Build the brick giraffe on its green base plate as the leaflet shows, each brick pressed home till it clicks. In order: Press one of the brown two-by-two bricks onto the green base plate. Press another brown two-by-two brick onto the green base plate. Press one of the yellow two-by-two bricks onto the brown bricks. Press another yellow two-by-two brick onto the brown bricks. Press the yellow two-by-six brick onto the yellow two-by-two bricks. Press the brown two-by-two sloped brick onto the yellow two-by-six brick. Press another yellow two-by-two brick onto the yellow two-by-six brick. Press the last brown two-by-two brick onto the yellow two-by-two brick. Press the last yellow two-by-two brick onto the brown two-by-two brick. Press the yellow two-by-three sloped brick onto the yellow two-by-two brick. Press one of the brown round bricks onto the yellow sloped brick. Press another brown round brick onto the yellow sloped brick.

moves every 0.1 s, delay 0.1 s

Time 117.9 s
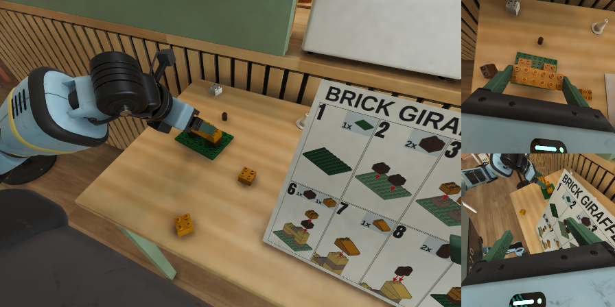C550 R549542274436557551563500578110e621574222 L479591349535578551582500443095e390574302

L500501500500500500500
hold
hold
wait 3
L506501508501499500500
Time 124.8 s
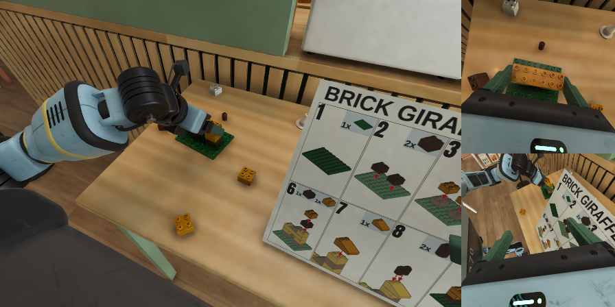C550 R549542274436557551563500578110e620574222 L484597356534577554583502444097e395579303

hold
L500497499
L497486495
L493475489499502500500
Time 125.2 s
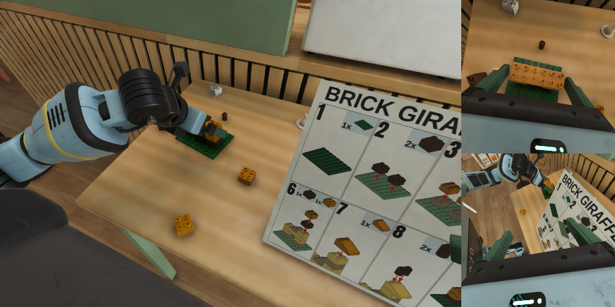C550 R549542274436557551563500578110e620574222 L484598356535577554583502444110e395579303

L489474482498507501500
L486480476497512501462
L483487470497516501500
L482494469497516502500
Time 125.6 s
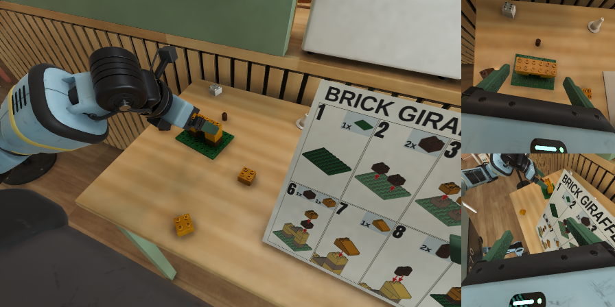C550 R549542274436557551563500578110e620574222 L479588348539578548577501436102e388573302

L489498480498510502500
L497500493499504500500
hold
hold
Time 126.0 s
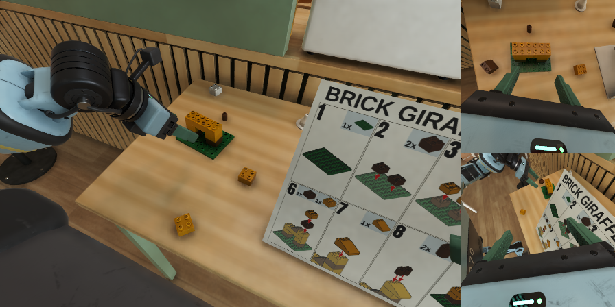C550 R549542274436557551563500578110e620574222 L474586339545580540566500425072e380566297

hold
hold
B500502499
B499504496
B498507494
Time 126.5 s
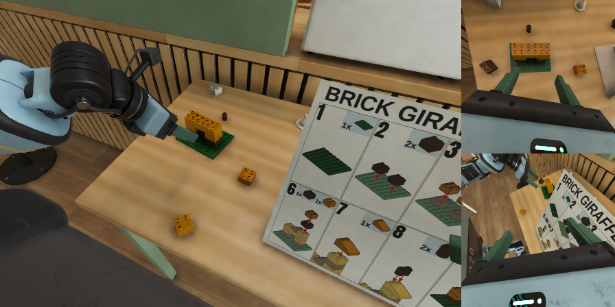C550 R549542274436557551563500578110e620574222 L474586339545580539566500425072e379566297

B496511492
B496514489
B495517487
B494519485
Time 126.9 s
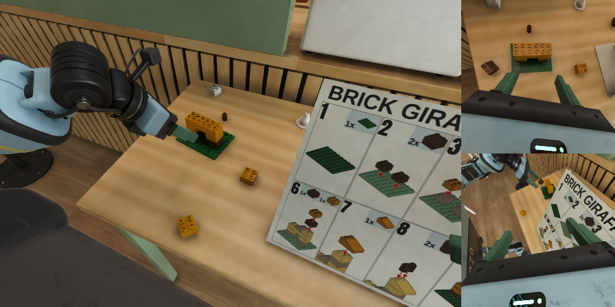C550 R549542274436557551563500578110e620574222 L474586339545580540566500425072e379566297

B494521483
B493524481
B492527479
L499501500 B492529477
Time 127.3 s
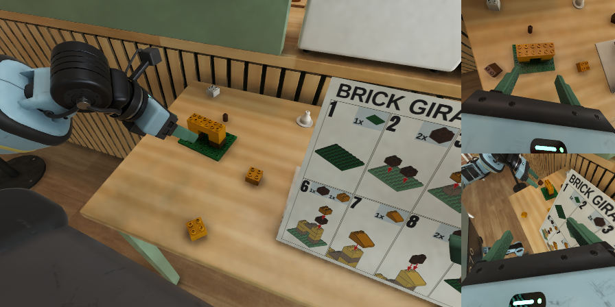C550 R549542274436557551563500578110e620574222 L474586339545580539566500425072e379566297

B492531475
B491533474
B490534473
B490535472
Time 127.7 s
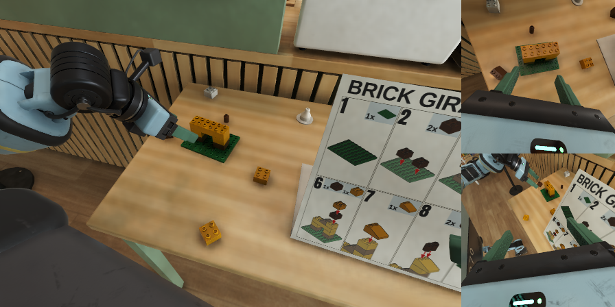C550 R549542274436557551563500578110e620574221 L474586339545580539566500425072e379566297

B490537471
B490538470
B489539469
B489539469
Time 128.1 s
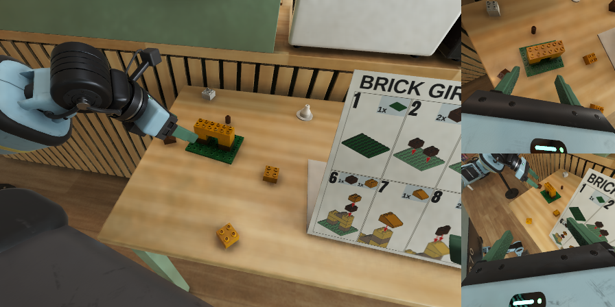C550 R549542274436557551563500578110e620574221 L474586339545580539566500425072e379566297

B489539469
B489539469
B489539469
B490538470
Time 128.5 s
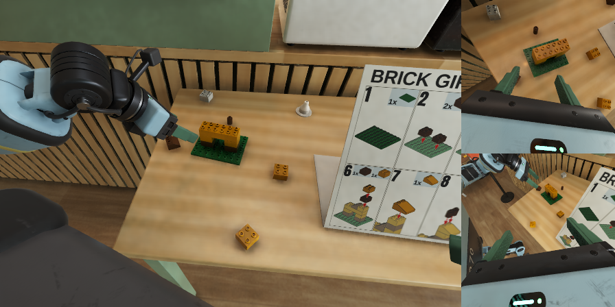C550 R549542274436557551563500578110e620574221 L474586339545580539566500425072e379566297

B490537471
B490537471
B490536472
B491534473
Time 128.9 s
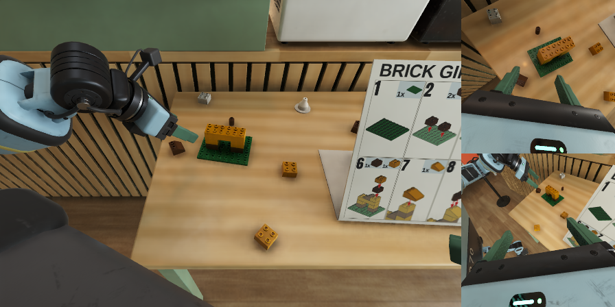C550 R549542274436557551563500578110e620574221 L474586339545580539566500425072e379566297

B491532475
B491530476
B492528478
B493525479
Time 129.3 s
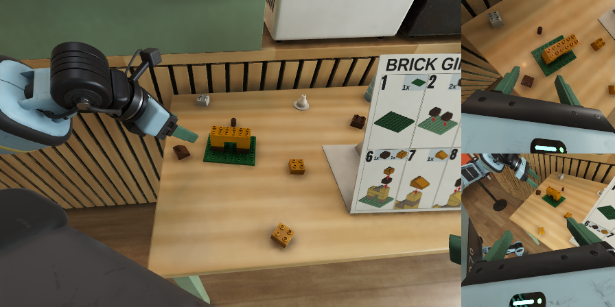C550 R549542274436557551563500578110e620574221 L474586339545580539566500425072e379566297

B493523481
B494521483
B495518486
B495515488
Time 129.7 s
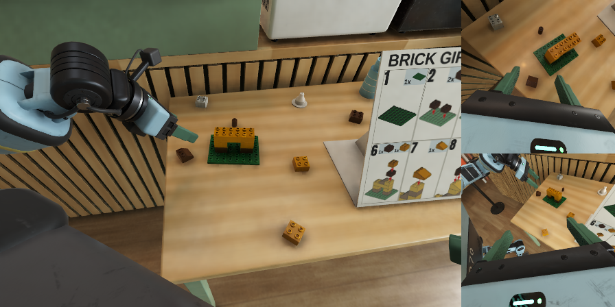C550 R549542274436557551563500578110e620574222 L474586339545580539566500425072e379566297

B496513490
B497510493
B498506495
hold
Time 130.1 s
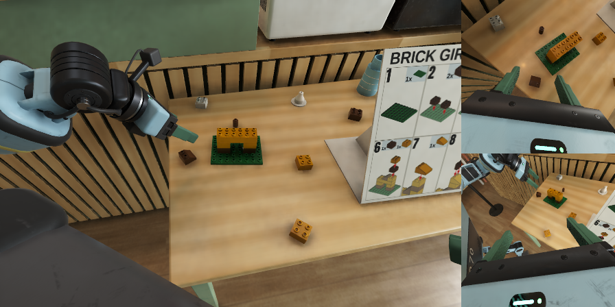C550 R549542274436557551563500578110e621574222 L474586339545580539566500425072e380566297

hold
hold
hold
hold
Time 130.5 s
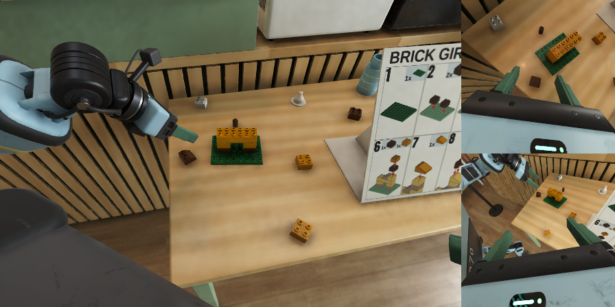C550 R549542274436557551563500578110e620574222 L474586339545580539566500425072e379566297

L497521496499503501476
L495541492499505502500
L495540493499504501500
L498529497
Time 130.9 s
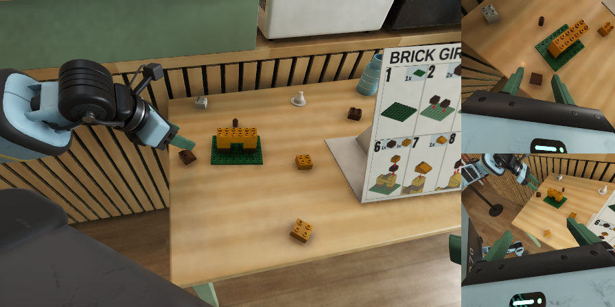C550 R549542274436557551563500578110e620574221 L473595338545581537563500423050e377567294

L501520500500501500500
L502514501
L502511502
L502509502
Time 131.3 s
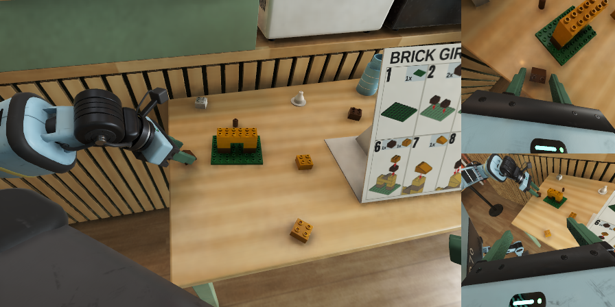C550 R549542274436557551563500578110e620574221 L473605337546581535562500421048e376570291

L502506501
hold
L500500500
hold
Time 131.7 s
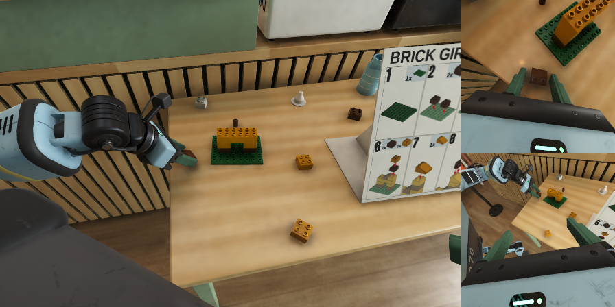C550 R549542274436557551563500578110e620574222 L474608338546581536562500421048e377571291

hold
L500500500500500501460
L500500500500500501460
L500500500500500500460
L500500500500500500469
hold
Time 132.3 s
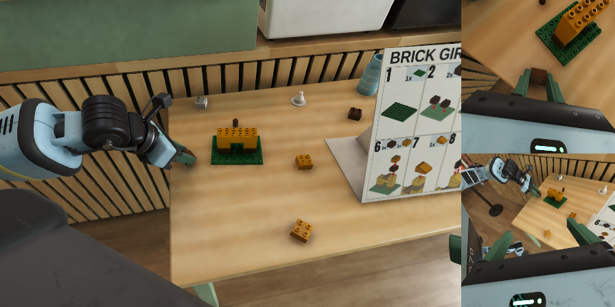C550 R549542274436557551563500578110e620574221 L474608338545582536562500421031e377571291

hold
L499493499
L498480498500501500500
L502470499500505500500
L509467501500511500500
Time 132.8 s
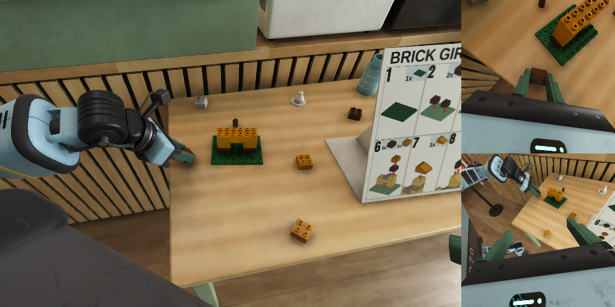C550 R549542274436557551563500578110e620574221 L473604337545582535561500421031e376570292

L515472504500516500500
L519479506500518500500
L521484506500518500500
L521485506500518500500
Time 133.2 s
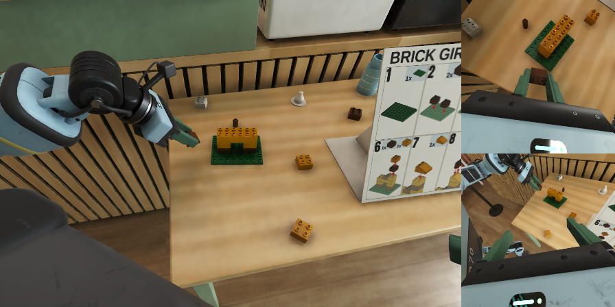C550 R549542274436557551563500578110e620574222 L479591339552582525543500410031e382569298

L522485507500517500500
L523483508500517499500
L525488508500516500500
L528497509500514500500
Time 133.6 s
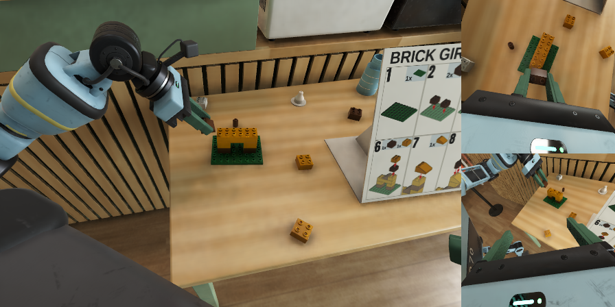C550 R549542274436557551563500578110e620574222 L489585342557581510517500401031e394571307

L524507507501510500500
L514513503
L506512501
L502506501500500500500
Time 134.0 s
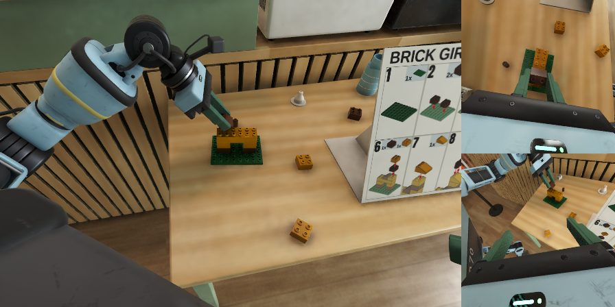C550 R549542274436557551563500578110e620574221 L499586344558582501501500400031e404574311

hold
hold
hold
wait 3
L507501499502500499500
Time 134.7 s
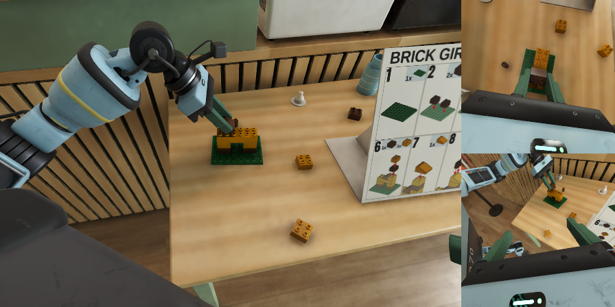C550 R549542274436557551563500578110e620574221 L499588345558582501501500400031e405574311

L513502499504501497500
L513503499505501497500
L508504499505500498500
L504505499504500499500
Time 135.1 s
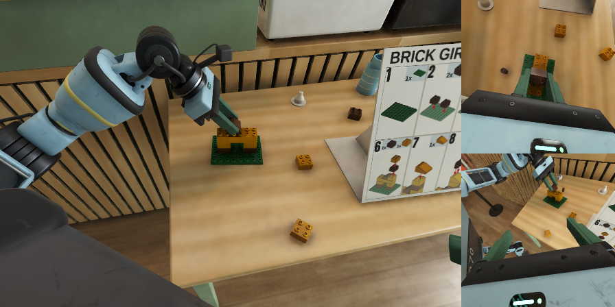C550 R549542274436557551563500578110e620574221 L503589344560580504500505400031e406576311

L501506500501500500500
L501505500499500505500
L501504499496500510500
L502504500492500509500
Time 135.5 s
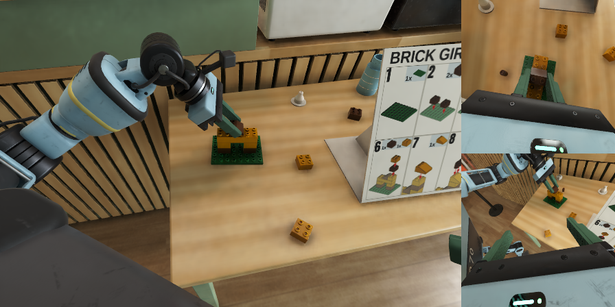C550 R549542274436557551563500578110e621574222 L505590344559581507500508400031e408576312

L502504501488500503500
L501502502490500496500
L499502502494499491500
L498501501501499489500
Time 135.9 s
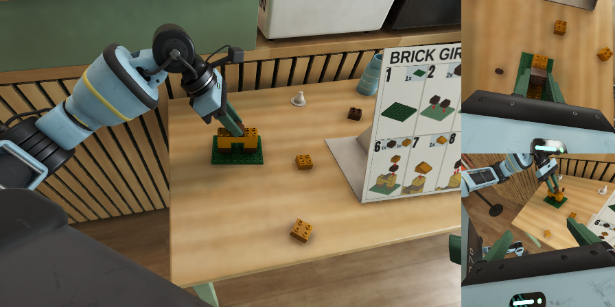C550 R549542274436557551563500578110e620574222 L505591344555583495500494400031e412575314

L497502500507500492500
L498502499510500499500
L499502499508499505500
L500504500502500506500
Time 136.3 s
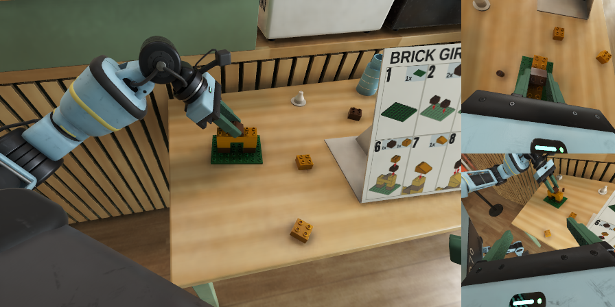C550 R549542274436557551563500578110e620574222 L504591344564577501500502400031e406578310

L501506500496500505500
L501509500495500505500
L501511500498500504500
L501511500499500501500
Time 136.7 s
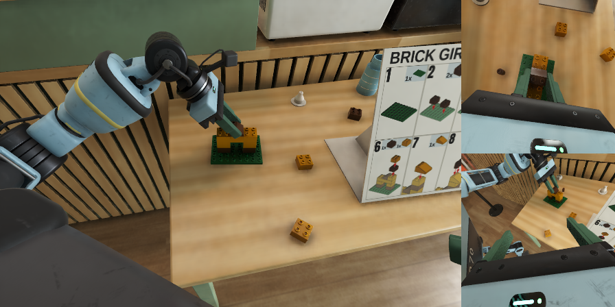C550 R549542274436557551563500578110e620574222 L505592344558581501500501400031e409577312

L500512500498500499500
L501513500499500500500
L501513500500500502500
hold
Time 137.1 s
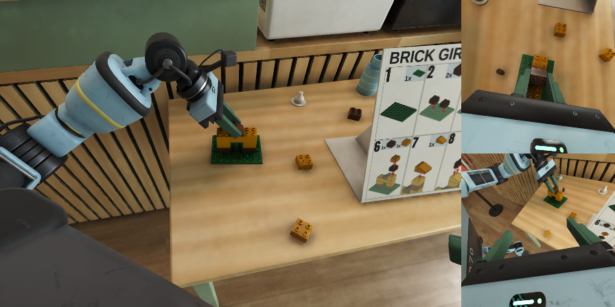C550 R549542274436557552563500578110e621574222 L505592345559581500500500400031e409577312

hold
L500508500500500501500
L500503500500500500517
L500502500
L500500500
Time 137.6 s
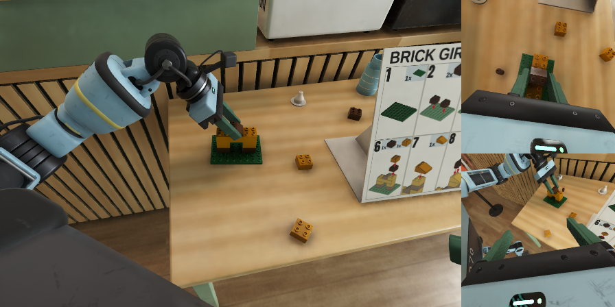C550 R549542274436557551563500578110e620574221 L504592344559581500500500400045e408577311

hold
L499497500
L495487500
L494476499
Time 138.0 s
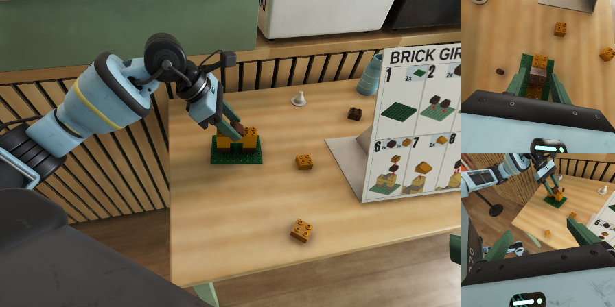C550 R549542274436557551563500578110e620574222 L504591344559581500500500400048e408577311

L510477493500498502500
L530485486500497504524
L543496484500497504500
L548505484499497504500
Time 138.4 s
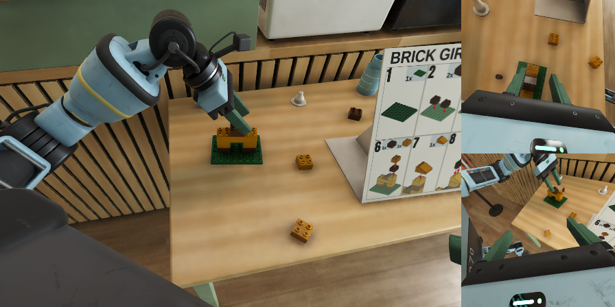C550 R549542274436557551563500578110e620574222 L511583340556583502503500400048e414573315

L549509483499497503500
L549511484500497502500
L545521488500498502500
L537528492
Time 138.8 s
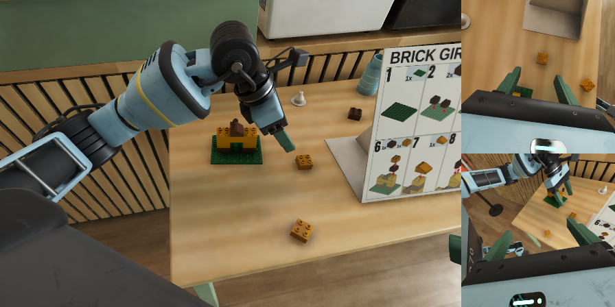C550 R549542274436557551563500578110e620574222 L533588333552585504508500400072e434574318

L520520496
L506507499
hold
hold
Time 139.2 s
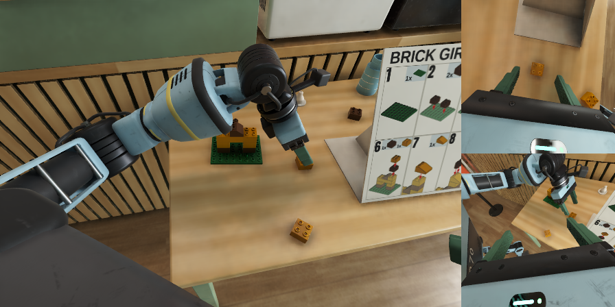C550 R549542274436557551563500578110e620574222 L541594332551586504508500400072e442577317

hold
L505513501500499500476
L510524502501498500500
L510524502
L507516501
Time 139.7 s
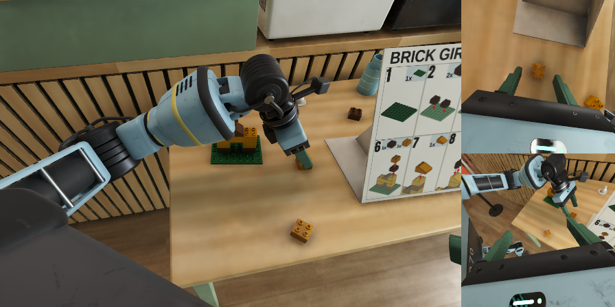C550 R549542274436557551563500578110e620574221 L543600332551586505509500400057e443579316

L504512500
L503509500
L503508501
L503508501
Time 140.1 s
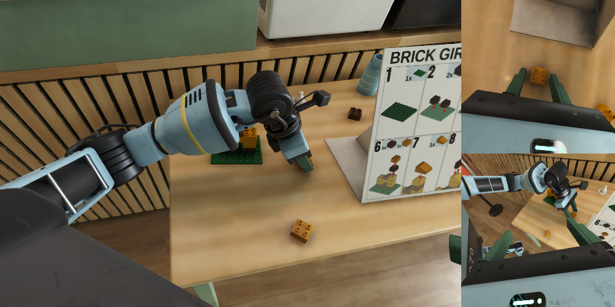C550 R549542274436557551563500578110e620574222 L545606332552586505510500400048e444581314

L502505500
hold
hold
hold
hold
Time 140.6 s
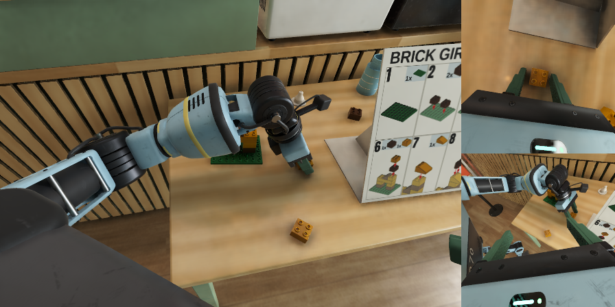C550 R549542274436557551563500578110e620574221 L546608333552586505510501400048e445582314

L500500500500500500460
L500500500500500500460
L500500500500500500460
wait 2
L500500500500500500462
hold
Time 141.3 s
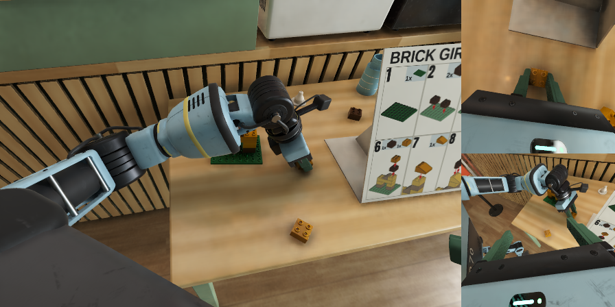C550 R549542274436557551563500578110e620574222 L546608333552586505510501400031e445582314

hold
L497493500
L493481499
L483473496
L469472493499501501500
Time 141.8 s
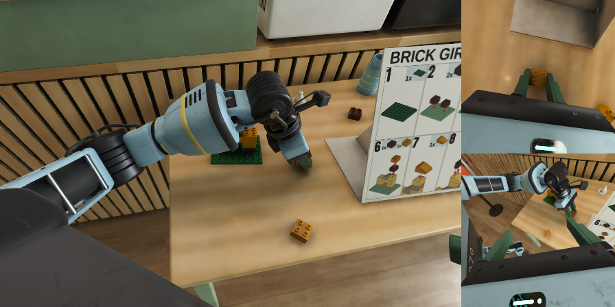C550 R549542274436557551563500578110e620574221 L544604332552585505510501400031e444581315

L457476490499502501500
L452482489
L450486489499502501500
L449486491499502501500
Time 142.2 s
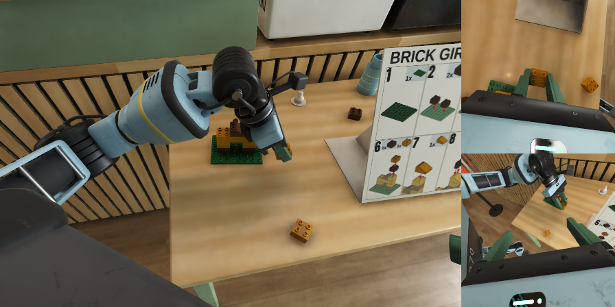C550 R549542274436557551563500578110e620574221 L527593329551586505508501400031e430578316

L450485497500502501500
L451483504500502500500
L455482514499502500500
L460484526499503500500
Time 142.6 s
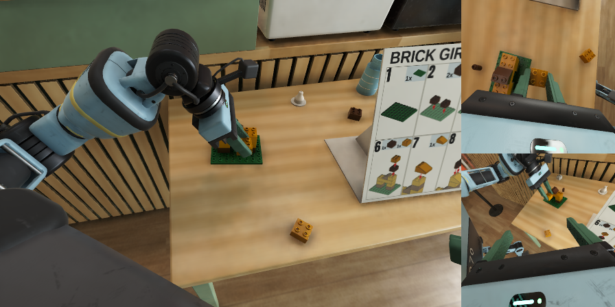C550 R549542274436557551563500578110e620574221 L506586327551586503506501400031e410574314

L467492534499503500500
L476503535500503500500
L486512527
L496515515
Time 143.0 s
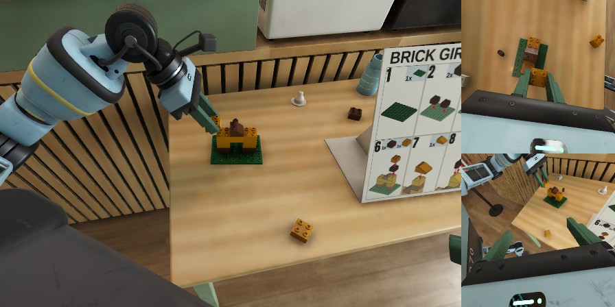C550 R549542274436557551563500578110e620574221 L491583340551586500501499400031e400569311

L501513506
L501507501500500500500
hold
hold
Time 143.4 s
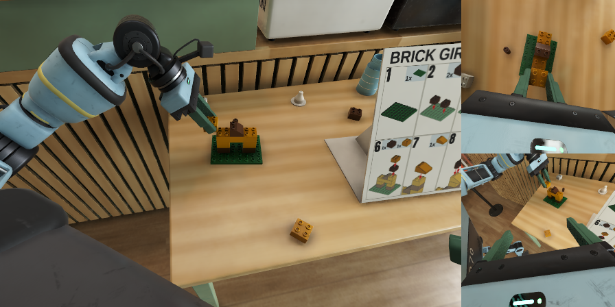C550 R549542274436557551563500578110e620574221 L490588344551586500500500400031e399571310

hold
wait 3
L510501500497500500500
L519502500495500500500
L518503500494500500500
